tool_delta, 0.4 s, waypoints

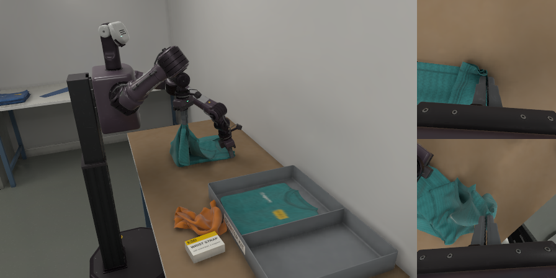R -141 568 1503, 0 100 0, -46 0 -89, 2. L 85 827 1644, 23 96 16, 31 9 -95, 2. Base. Camera 1645, -2 40 92, 100 5 0

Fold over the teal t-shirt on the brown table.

R500499500500500499503 L500500496499500499499 B500500500
